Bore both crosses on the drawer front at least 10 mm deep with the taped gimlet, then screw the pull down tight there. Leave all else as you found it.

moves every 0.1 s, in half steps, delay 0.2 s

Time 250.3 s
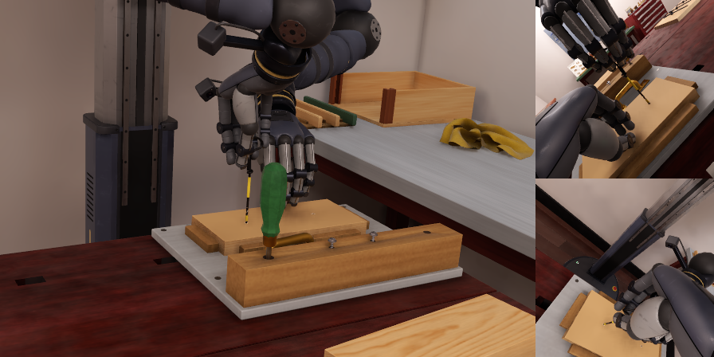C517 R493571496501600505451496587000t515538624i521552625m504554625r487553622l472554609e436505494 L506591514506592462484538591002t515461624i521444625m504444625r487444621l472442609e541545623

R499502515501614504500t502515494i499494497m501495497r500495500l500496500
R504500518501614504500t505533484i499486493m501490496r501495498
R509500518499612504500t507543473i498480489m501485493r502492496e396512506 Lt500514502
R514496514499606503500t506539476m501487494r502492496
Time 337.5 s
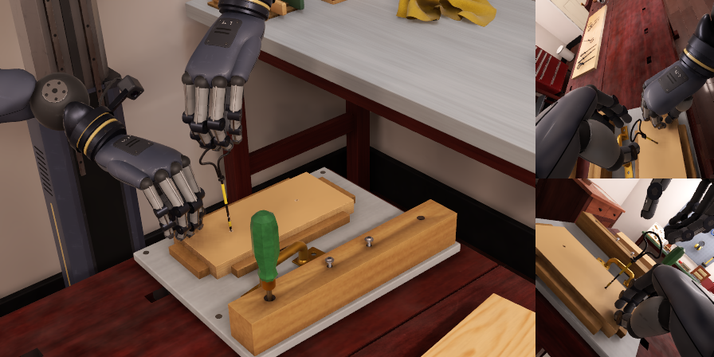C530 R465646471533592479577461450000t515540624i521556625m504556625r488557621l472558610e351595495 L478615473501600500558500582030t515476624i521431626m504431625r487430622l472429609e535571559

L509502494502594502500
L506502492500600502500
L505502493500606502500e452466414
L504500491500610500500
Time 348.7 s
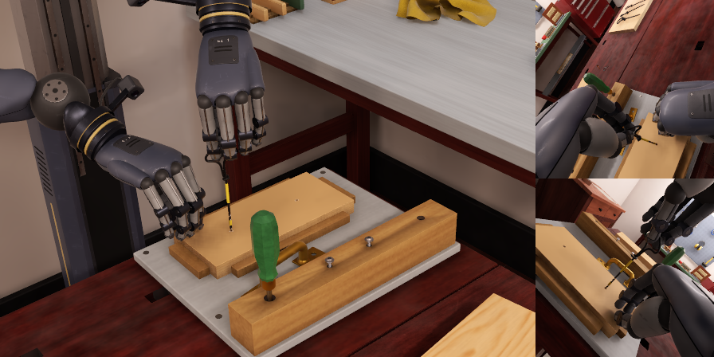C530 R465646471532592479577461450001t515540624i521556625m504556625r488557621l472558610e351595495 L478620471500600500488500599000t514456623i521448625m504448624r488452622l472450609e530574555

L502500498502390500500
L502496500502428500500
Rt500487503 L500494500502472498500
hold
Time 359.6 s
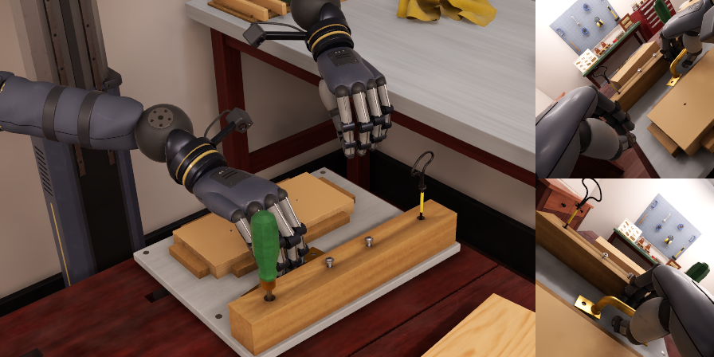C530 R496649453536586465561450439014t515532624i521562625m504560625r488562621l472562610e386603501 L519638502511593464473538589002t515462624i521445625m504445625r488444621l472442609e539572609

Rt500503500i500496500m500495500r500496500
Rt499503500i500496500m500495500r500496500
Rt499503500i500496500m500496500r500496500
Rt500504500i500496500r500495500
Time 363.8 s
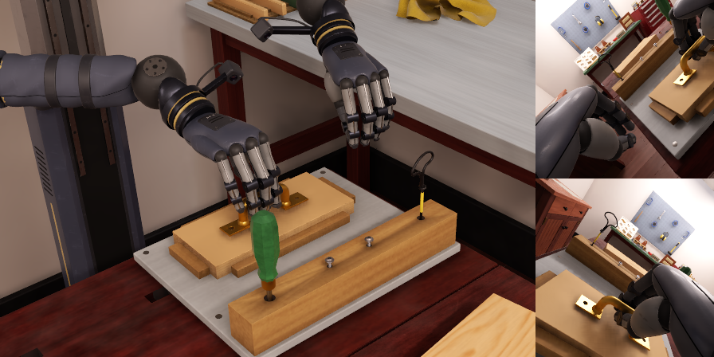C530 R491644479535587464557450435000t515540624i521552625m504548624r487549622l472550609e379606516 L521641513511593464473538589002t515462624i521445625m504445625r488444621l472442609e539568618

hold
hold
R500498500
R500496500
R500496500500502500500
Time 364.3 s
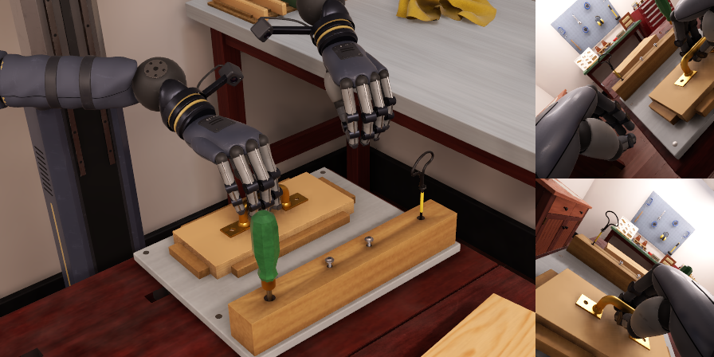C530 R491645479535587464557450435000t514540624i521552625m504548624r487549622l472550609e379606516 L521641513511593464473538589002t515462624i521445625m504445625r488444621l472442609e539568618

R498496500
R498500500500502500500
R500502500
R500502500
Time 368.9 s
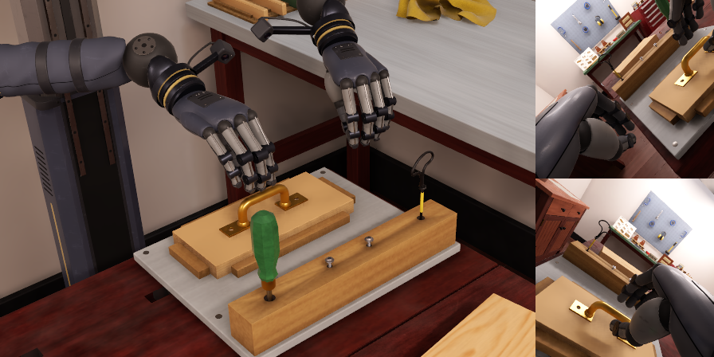C530 R487637482534587464556450434026t515526625i521567626m504567626r487568621l472570609e376606519 L521641513511593464473538589002t515462624i521445625m504445625r488444621l472442609e539568618

hold
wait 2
R506480490500500502500 L491494479
R513462475506498507500 L484488456
R529464440514492517500e541494429 L480482439
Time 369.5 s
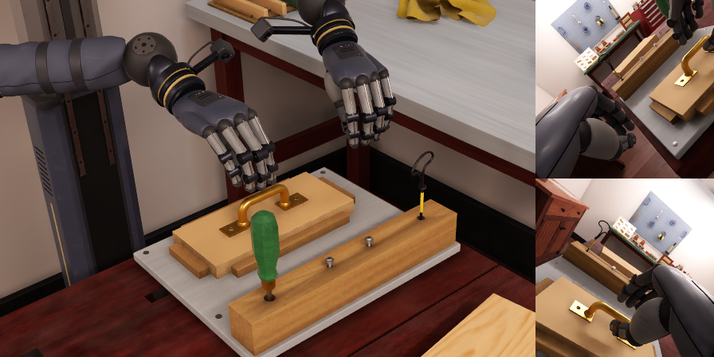C530 R487637482534587464556450434026t515526625i521567626m504567626r487568621l472570609e376606519 L521641513511593464473538589002t515462624i521445625m504445625r488444621l472442609e539568618

R545478408522488524500e564484393 L479482433
R553484392525486529500 L482484440
R556486393527486531500 L486488456
R555482399525486527500 L491494479
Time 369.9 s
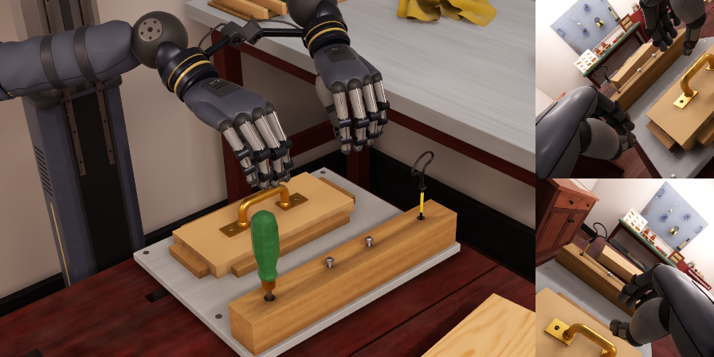C530 R493631471526593473564463433026t515526625i521567626m504567626r487568621l472570609e384605505 L517638502511593464473538589002t515462624i521445625m504445625r488444621l472442609e539573609

R549482409524486525500
R539486428519490520500
R529490446513494513500
R514496472508496506500
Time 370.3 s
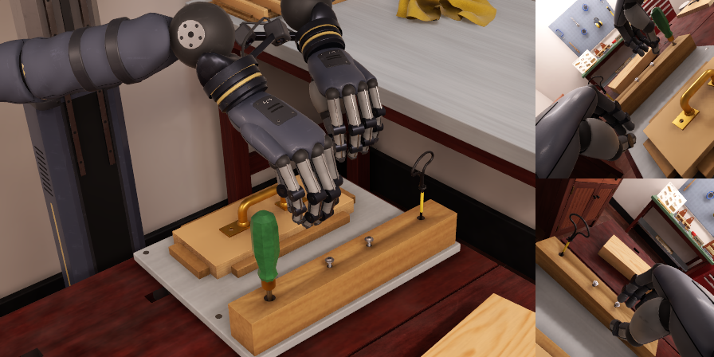C530 R504628449507600493576491436026t515526625i521567626m504567626r487568621l472570609e403594484 L516636496511593464473538589002t515462624i521445625m504445625r488444621l472442609e538575604

hold
hold
hold
hold
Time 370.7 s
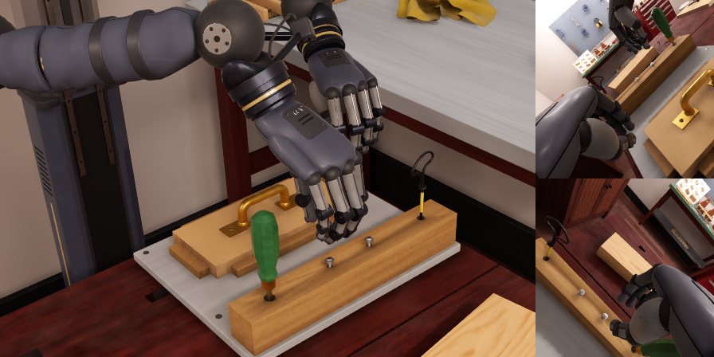C530 R508627442500600500579500439026t515526625i521567626m504567626r487568621l472570609e411588478 L516636496511593464473538589002t515462624i521445625m504445625r488444621l472442609e538575604

hold
R500502498
hold
L500498500
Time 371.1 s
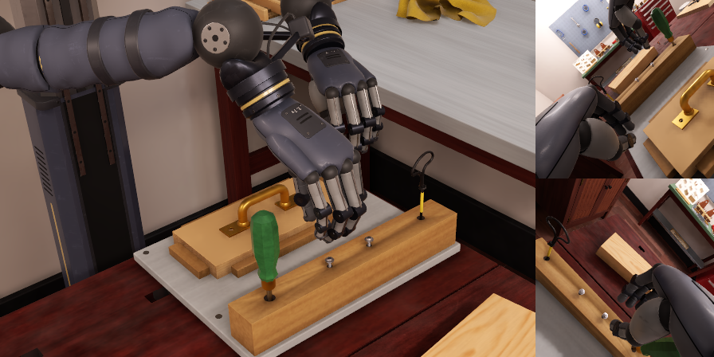C530 R508627442500600500579500438026t515526625i521567626m504567626r487568621l472570609e411588478 L516636496511593464473538589002t515462624i521445625m504445625r488444621l472442609e538575604

hold
hold
hold
Rt499499500i500502500
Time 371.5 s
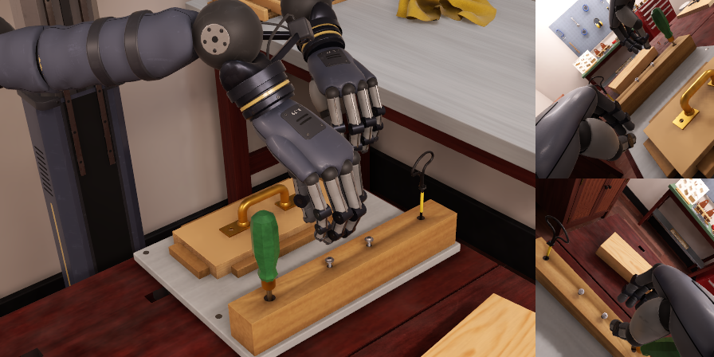C530 R507627442500600500579500438026t515526625i521567626m504567626r487568621l472570609e411588478 L516636496511593464473538589002t515462624i521445625m504445625r488444621l472442609e538575604

Rt499491501i501512502m500506501r500495498l500499500
Rt499477501i502525502m501519502r501479485l503487495
Rt500468499i502532499m502531501r502473467l506474482
Rt501471497i502523497m502531498r502480457l507471460
Ri501514497m502521498r502492464l504484459
Rm501510498r501499479l501495474
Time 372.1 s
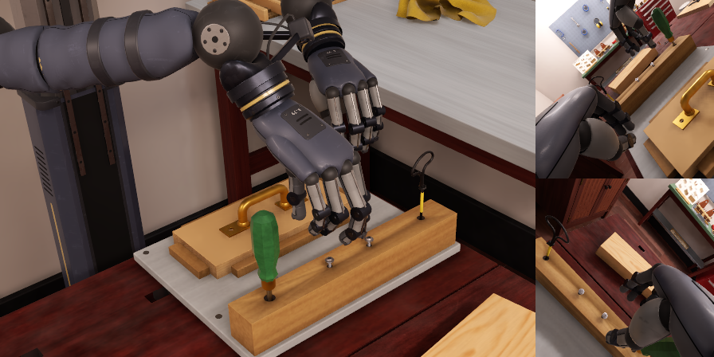C530 R507627442500600500579500438068t514506626i523591628m505586628r489547605l475555602e411588478 L516636496511593464473538589002t515462624i521445625m504445625r488444621l472442609e538575604

Rt500497499l500501489
Ri500501500r500501496
Rr500500498l500501497
Rr500500499
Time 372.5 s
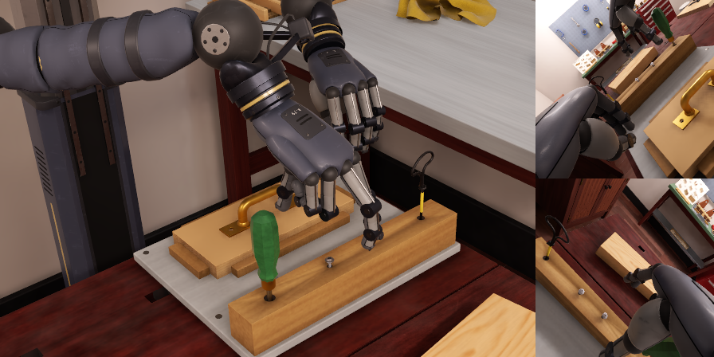C530 R507627442500600500579500438096t515488623i524605624m506606625r490540568l479538562e411588478 L516636496511593464473538589002t515462624i521445625m504445625r488444621l472442609e538575604

hold
R500502500t500506501i500497500m500497500
R500512500t500516501i500489500m500489500
R500526500t500516501i500489500m500487500
R500532500t500514500i500492499m500488500
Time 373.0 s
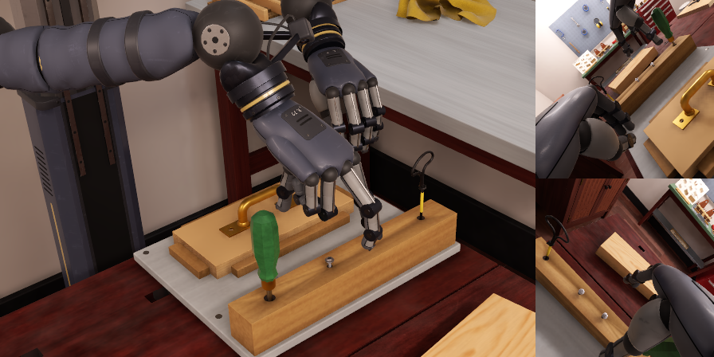C530 R507627442500600500579500438096t515491624i523602626m506605625r490540566l479539559e411588478 L516636496511593464473538589002t515462624i521445625m504445625r488444621l472442609e538575604

R500528500t500514500i500490499m500488500
R500518500t500515500i500488500m500488500
Rt500515500i500487500m500488500
Rt500511500i500487500m500488500
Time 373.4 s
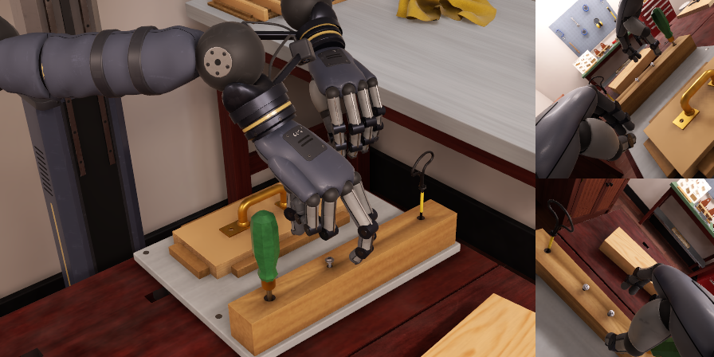C530 R507634442500600500579500438062t515511624i523587625m506588625r490540566l479539559e411589480 L516636496511593464473538589002t515462624i521445625m504445625r488444621l472442609e538575604

Rt500509500i500488500m500488500
Rt500507500i500488500m500488500
Rt500498500i501500500m500499500
Rt500504499i500498499m500498499r500501498l500500499
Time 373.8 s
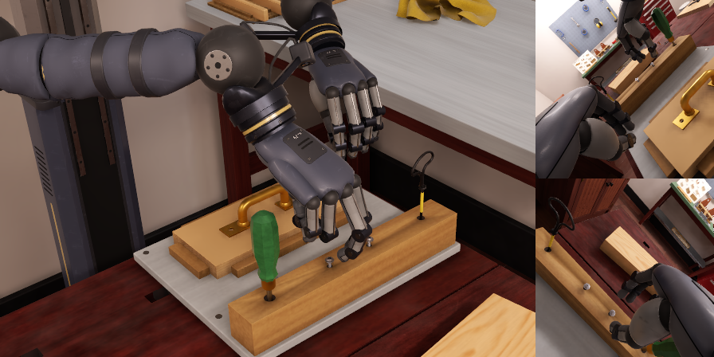C530 R507634442500600500579500438032t515525624i523571625m506573625r490540566l479539559e411589480 L516636496511593464473538589002t515462624i521445625m504445625r488444621l472442609e538575604

R500498500t500502500i500497500m500495500r499500500l500500501
Rt500503500i500496500m500497500r500500499l500500499
Rt500504499i500497500m500497500r500500497l500500498
Rt500499500i500501500m500501500r500500501l501500500
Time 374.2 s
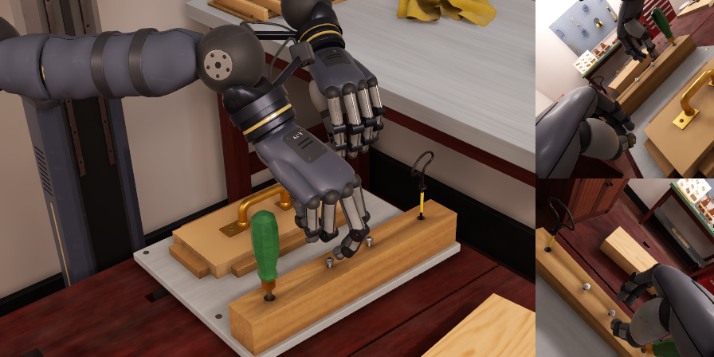C530 R508634442500600500579500438024t515528624i524567625m506567625r490540566l479539559e411589480 L516636496511593464473538589002t515462624i521445625m504445625r488444621l472442609e538575604

Rt500502500i500499500m500498500r500500501
R498504500t500498500i500501500m500500501r500500502l500500502
R498518502t500503500i500498500m500498500r500500499l500500499
R498530502t500499500i500501500m500499500r500500501l499500500
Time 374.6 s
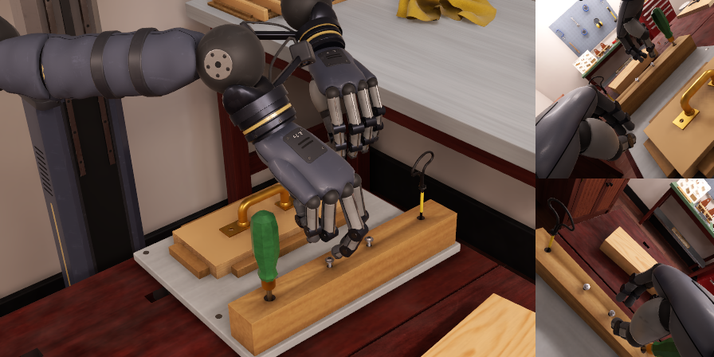C530 R508634442500600500579500438022t515529624i524566625m506566625r490540566l479539559e411589480 L516636496511593464473538589002t515462624i521445625m504445625r488444621l472442609e538575604

R498530502t500504500i500498500m500498499r500500499l500500499
R498524500t500499501i500499500m500499500r500500501l500500501
R498518500t500502500m500498500l501500500
R500512500t500498500m500500501l500500501
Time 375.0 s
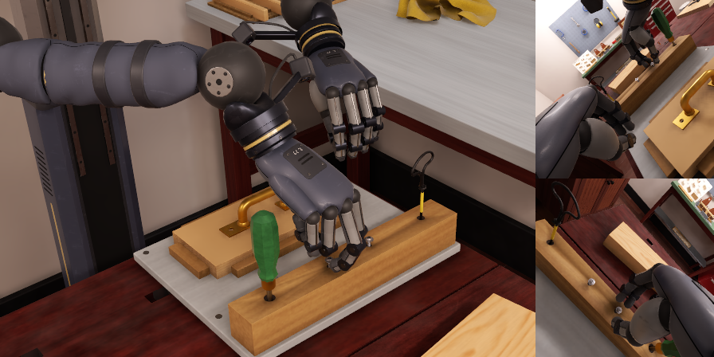C530 R507639442500600500579500438019t515531624i524565625m506565625r490540565l478539559e411590481 L516636496511593464473538589002t515462624i521445625m504445625r488444621l472442609e538575604

Rt500498500m500501500
Rm500501500
Rt500497501
hold
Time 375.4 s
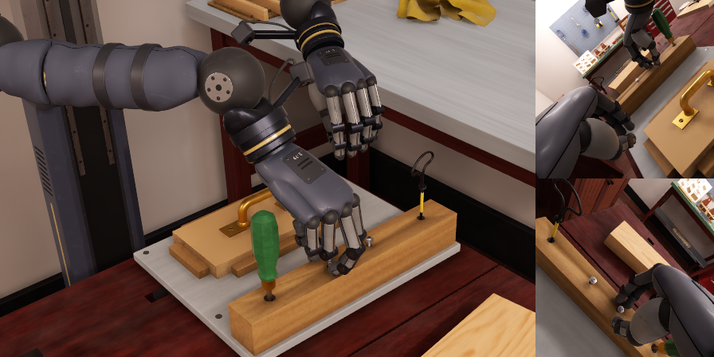C530 R507640442501600500579499438019t515530624i524564625m506564625r490540566l478539560e411590482 L515636496511593464473538589002t515462624i521445625m504445625r488444621l472442609e538575604

R498508500t500503501i500496500m500496500
R496504501m500495500
R498500500t500504500i500496500m500495500
Rt501506500i500496500m500495500
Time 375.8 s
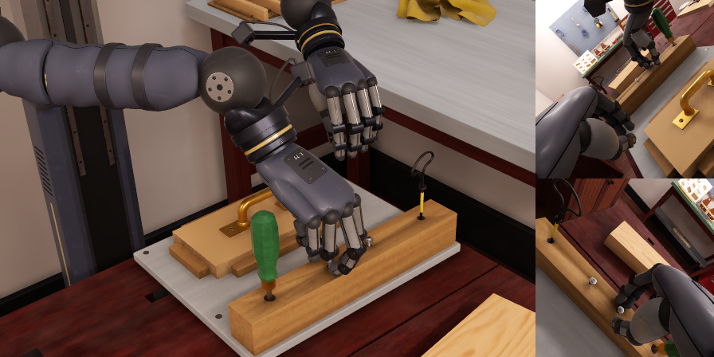C530 R507640442501600500579499438017t514530624i524563625m506563625r490540566l478539560e411590481 L515636496511593464473538589002t515462624i521445625m504445625r488444621l472442609e538575604

Rt500502499i500499500m500499500
Rt501507498i500499499m500499499r500500499l501500499
Rt501509497i499497499m500497498r500500497l501500497
Rm500496499
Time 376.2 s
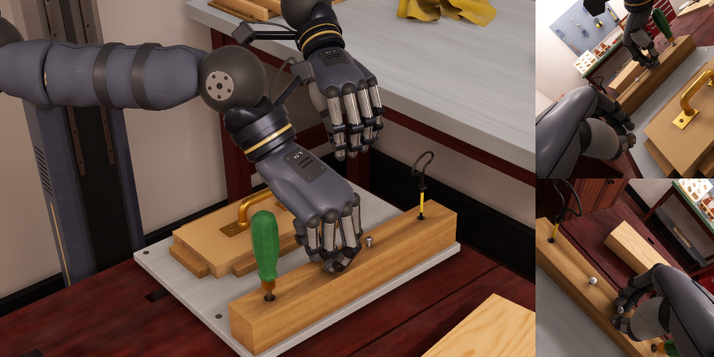C530 R507640442500600500579500438009t515534624i524559625m506558625r490540566l478539560e411590481 L516636496511593464473538589002t515462624i521445625m504445625r488444621l472442609e538575604

Rr500500497l501500497
Rr500500497l501500497
Rr500500497
Rr500500497l500500498
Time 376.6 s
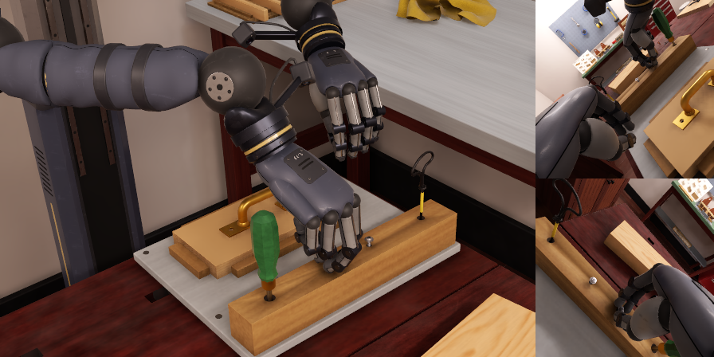C530 R507640442500600500579500438003t516539623i523558625m506556625r490540563l479539556e411590482 L516636496511593464473538589002t515462624i521445625m504445625r488444621l472442609e538575604

R498498500l500501498
R498492500r500501498
R500486500
R500480500l500501499e499494488
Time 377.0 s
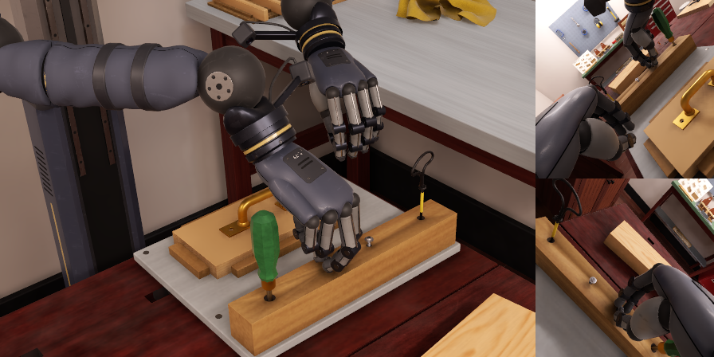C530 R507640442500600500579500438003t516539623i523558625m506556625r491540559l479540553e411590481 L516636496511593464473538589002t515462624i521445625m504445625r488444621l472442609e538575604

R500476500r499501499
R500472500
R500472500r499501499
R500484498r500501499
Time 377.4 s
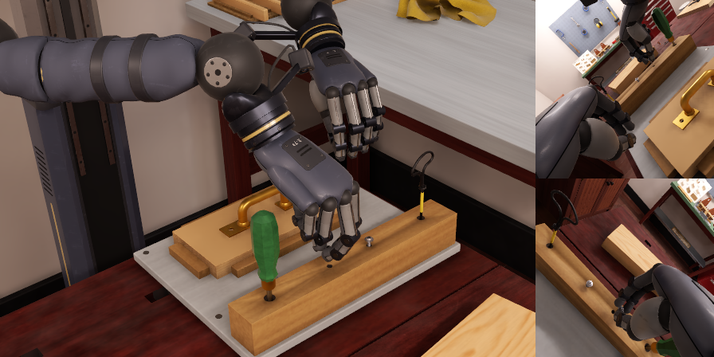C530 R507635442500600500579500438003t516539623i523558625m506556625r490541558l479541552e410589480 L516636496511593464473538589002t515462624i521445625m504445625r488444621l472442609e538575604

hold
hold
Rr500501500
R497496505500502500500 L493502504498502498500
R487484513500508500500 L476504512489506498500
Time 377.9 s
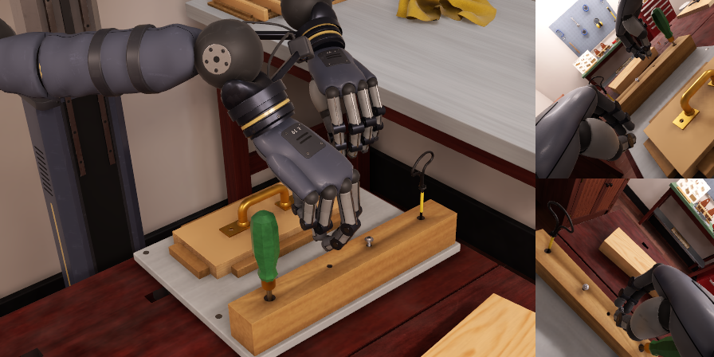C530 R507632442500600500579500438003t516539623i523558625m506556625r490542557l479541552e410589479 L516636496511593464473538589002t515462624i521445625m504445625r488444621l472442609e538575604

R472480529502520500500 L459508519481510498500e478518530
R450488550504534499500e463530527 L445512527474514496500e468524540
R435500566504544499500e449532530 L437512531472518494500e459528544
R428504572503548497500t500503500e450534542 L435512531472518494500e456528543
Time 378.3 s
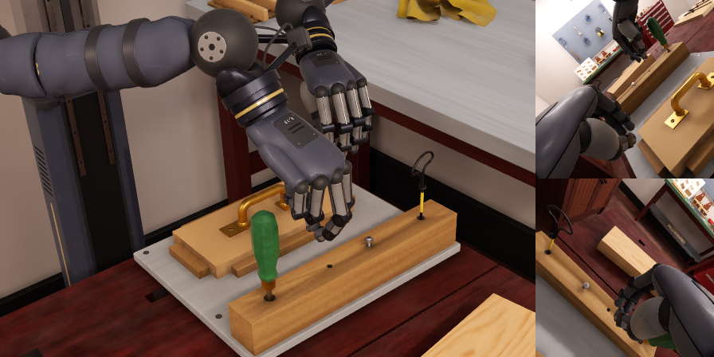C530 R504630445501600500574500433003t516539623i523558625m506556625r490543557l479541552e408591481 L511637498510590457477544587002t515462624i521445625m504445625r488444621l472442609e536577608

R428504572503550497500e455532547 L443512527474516494500e464522531
R430504573504550499500e462526539 L455512520478512495500
R437510566504546499500t500504499i500498500m500497499e468522540 L470506513485508497500
R450524550504534499500i500497500
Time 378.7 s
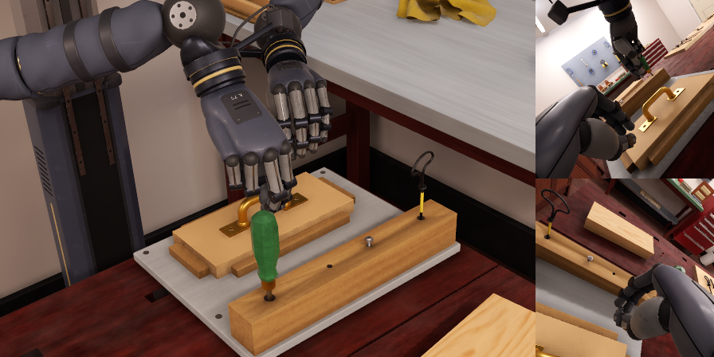C530 R490630460504600503547501412003t515539624i523557625m506556625r490543557l479541552e397598489 L498639504508579439490562578002t515462624i521445625m504445625r488444621l472442609e527582616

R467536534504522501500 L496500501498502500500
R483540516502512502500t500505498
R497538505
R500530500i500498499
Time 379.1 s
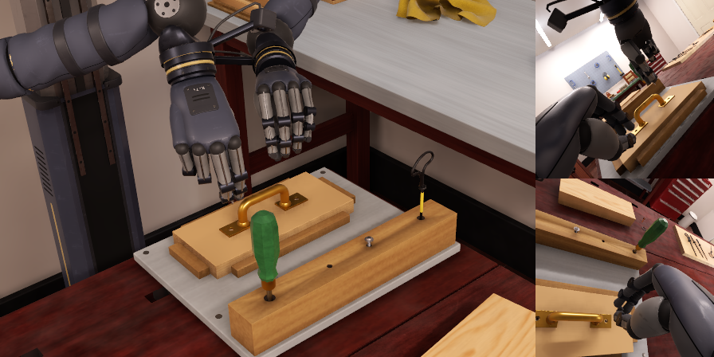C530 R479634471506600504522503403002t515539624i523557625m506555625r490543557l479541552e391602498 L494640505506574433494567574002t515462624i521445625m504445625r488444621l472442609e526584617

R500520500t500502500
R500510500t500498502i501497501m500497501r500498509l500498507
Ri500498501 L500500500
Rt500500501i500496500
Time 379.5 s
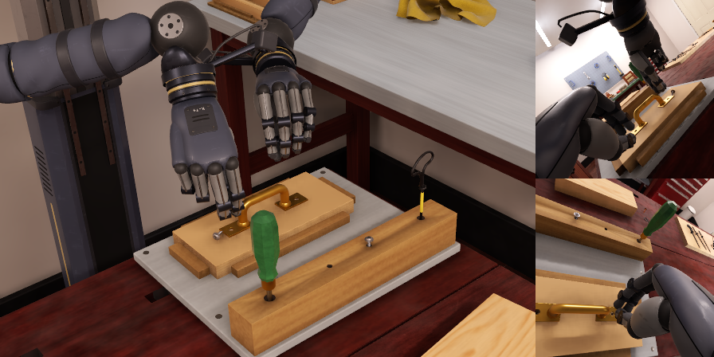C530 R478641472505600504520503402000t515543622i523554624m506553624r490543557l479541552e390603500 L494640505506574433494567574002t515462624i521445625m504445625r488444621l472442609e526584617

Ri499498499r500500502
R500494500t500507498i499496499m500497499r500500498l501501499 L500500500
Rt500505498i499498499m500498499r500500497l501500497
R500496500t500504499r500500497l501500497
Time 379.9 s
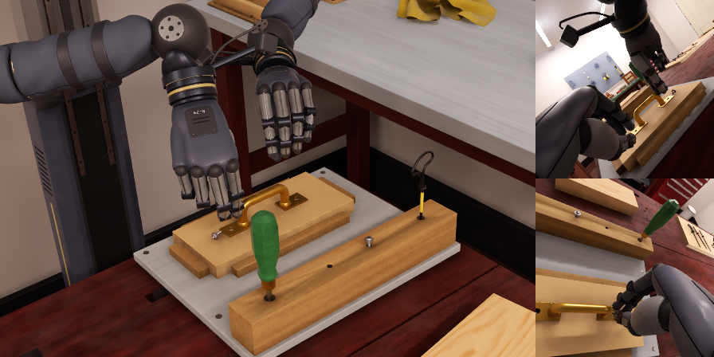C530 R478641472505600504520503402000t515541624i524551625m506551625r490541566l478539559e390603500 L494640505506574433494567574002t515462624i521445625m504445625r488444621l472442609e526584617

Rr500500497l500500498
R500494500t500503499
R500476500500498500500t500499500i500502501m500503500r499500500l500500501
R497466495503488497500t500495500i500505500m500506500r500500502l500500502
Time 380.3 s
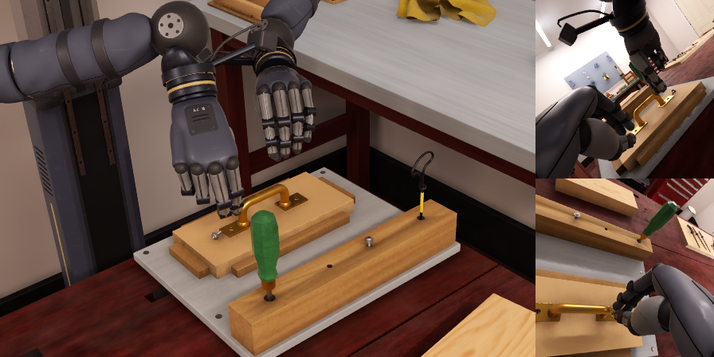C530 R478640472505600504521503402000t515542624i523551625m507551625r490540563l479539556e390603500 L494640505506574433494567574002t515462624i521445625m504445625r488444621l472442609e526584617

R492474483510466490500t500488500i501511500m500512500r500499503l500500504
R486488474516444482500t500494500i500506500m500506500r500500502l500500502
R483498471520430479500t500491500i500509500m500509500r500500502l500500502
R485500469521424477500i500505500m500505500
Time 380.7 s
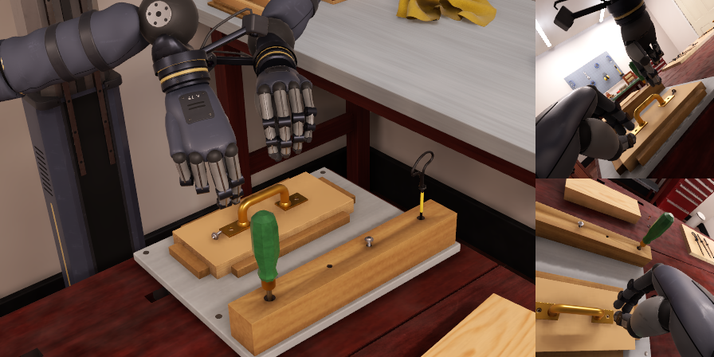C530 R478635471508599508532505405004t515537624i523556625m507557625r490540564l479539558e386602496 L494640505506574433494567574002t515462624i521445625m504445625r488444621l472442609e526584617

R487502468521426477500t500493500i500507500m500506500
R489502470522432479500t500497500i500503500
R489502472520434479500t500496500i500504500m500504500
R491502471520438479500t500497500i500503500
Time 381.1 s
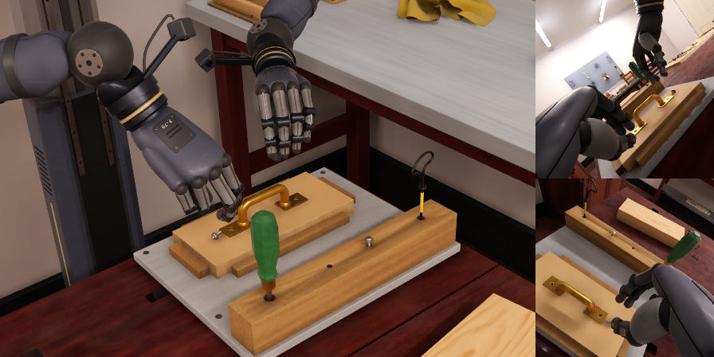C530 R475635465513595529577509436022t515528624i524565625m507566625r490540566l478539560e371593481 L494640505506574433494567574002t515462624i521445625m504445625r488444621l472442609e526584617

R492502475516448482500t500497500
R494500481511462487500
R498498490506480492500
hold
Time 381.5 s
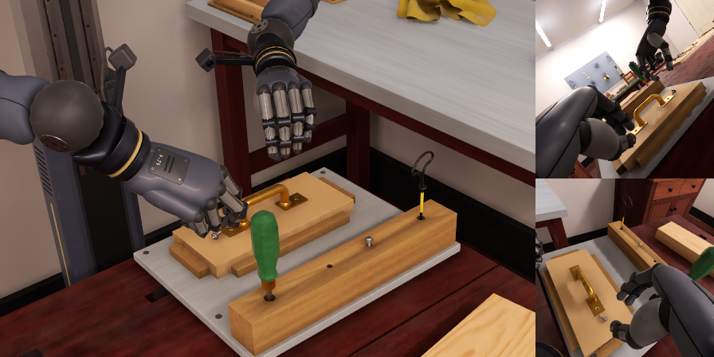C530 R473635460508588546597503477030t515525624i524569625m507569625r490540566l478539560e371585469 L494640505506574433494567574002t515462624i521445625m504445625r488444621l472442609e526584617

R498500502500498500500
hold
hold
Ri500501500
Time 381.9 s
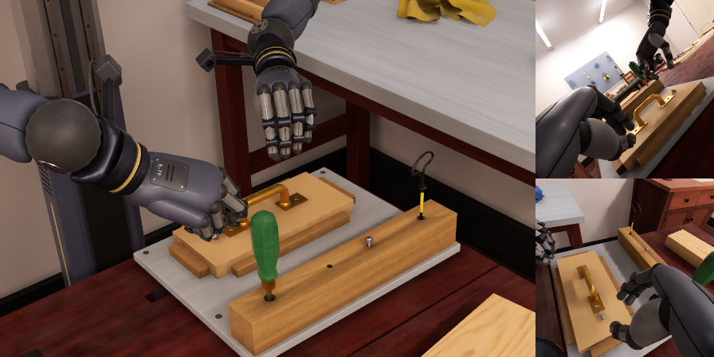C530 R473635459507587550599500486030t515524624i524570625m507569625r490540566l478539560e373585468 L494640505506574433494567574002t515462624i521445625m504445625r488444621l472442609e526584617

Rt500496501i500506501m499497498
Rt500485502i498517502m498484487
R500500500t500473501i494526501m499477470
Rt500470498i493527498m500481461
Rt500478497i494519496m501491469
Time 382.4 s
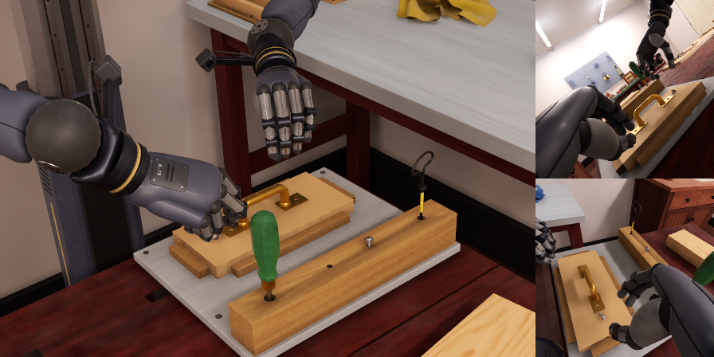C530 R473635459507587550599500486036t515519625i523577627m505564621r490540566l478539560e373585468 L494640505506574433494567574002t515462624i521445625m504445625r488444621l472442609e526584617

Rm501497483
Rm501498493
Rm500499494
R500502502t500508501i499496501
